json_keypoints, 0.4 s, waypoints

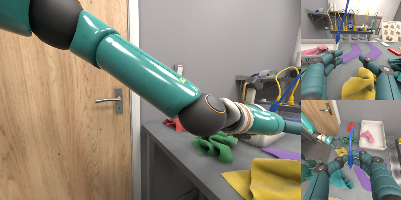R 433 -428 433, 45 54 -71, 77 -64 0, 6, tips 0 -14 144, 12 9 146, -12 11 146. L 498 -219 158, 50 -85 -16, -86 -50 0, 39, tips 0 29 145, 12 -27 147, -12 -27 147. Base. Camera 198 22 244, 96 24 -14, 24 -97 0
{"right": {"points": [379.6, -492.8, 518.3, 423.3, -419.8, 432.8, 443.6, -436.7, 432.7], "thumb": [0.0, -13.7, 144.0], "index": [11.5, 8.6, 145.7], "middle": [-11.5, 10.9, 145.8]}, "left": {"points": [438.4, -117.0, 176.8, 472.5, -234.2, 157.7, 523.3, -204.8, 157.6], "thumb": [0.0, 28.5, 145.5], "index": [11.5, -27.5, 146.9], "middle": [-11.5, -27.0, 147.0]}, "base": [0.0, 0.0, 0.000]}

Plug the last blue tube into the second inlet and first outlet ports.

{"right": {"points": [379.9, -492.7, 517.4, 426.1, -421.6, 431.9, 441.5, -434.5, 431.9], "thumb": [0.0, 11.6, 129.9], "index": [11.5, -10.9, 135.9], "middle": [-11.5, -9.5, 136.1]}, "left": {"points": [438.4, -116.9, 176.3, 472.4, -234.2, 157.4, 523.4, -204.5, 157.3], "thumb": [0.0, 28.9, 145.4], "index": [11.5, -27.6, 146.8], "middle": [-11.5, -27.1, 147.0]}}
